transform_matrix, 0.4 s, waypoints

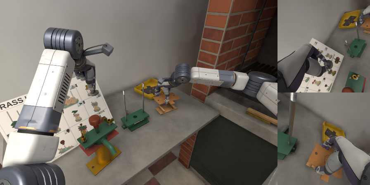R 649 -232 93, 1 7 -100, 98 -18 0, 66, tips 15 5 124, 24 86 125, 6 86 125, -9 40 60, -21 39 55. L 657 136 298, 0 0 -100, -86 51 0, 2, tips 17 -34 124, 17 -58 126, 6 -45 62, -10 -43 55, -22 -42 51. Base. Camera 156 277 592, 68 -48 -55, -59 -81 -3
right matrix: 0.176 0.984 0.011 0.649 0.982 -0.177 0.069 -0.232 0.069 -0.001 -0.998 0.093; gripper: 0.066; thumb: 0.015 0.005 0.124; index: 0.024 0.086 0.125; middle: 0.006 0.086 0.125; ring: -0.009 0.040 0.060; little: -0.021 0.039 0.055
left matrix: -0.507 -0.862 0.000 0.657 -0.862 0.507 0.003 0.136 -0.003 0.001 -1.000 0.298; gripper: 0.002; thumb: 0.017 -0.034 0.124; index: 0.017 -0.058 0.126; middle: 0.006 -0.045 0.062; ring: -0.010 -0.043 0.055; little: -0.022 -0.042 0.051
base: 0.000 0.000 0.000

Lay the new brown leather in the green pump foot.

right matrix: 0.090 0.996 0.007 0.657 0.994 -0.090 0.067 -0.188 0.067 0.000 -0.998 0.193; gripper: 0.051; thumb: 0.017 0.041 0.119; index: 0.023 0.068 0.124; middle: 0.006 0.067 0.121; ring: -0.010 0.041 0.058; little: -0.021 0.040 0.052
left matrix: -0.507 -0.862 0.000 0.656 -0.862 0.507 0.002 0.137 -0.002 0.001 -1.000 0.298; gripper: 0.000; thumb: 0.017 -0.049 0.119; index: 0.019 -0.044 0.120; middle: 0.006 -0.045 0.063
